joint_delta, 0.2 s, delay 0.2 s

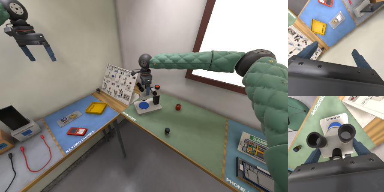R joints 101 29 -99 102 -82 84 -37, 748 0 182, 0 0 -100, 94 33 0, 94. L joints 141 69 -125 96 108 -101 23, 702 580 415, 0 0 -100, 0 100 0, 110. Torso joints 646. Base. Head 0 37. Camera 150 5 579, 79 0 -61, 1 -100 0

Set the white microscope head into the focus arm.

R501500501499501502500516 B500500500 E501500
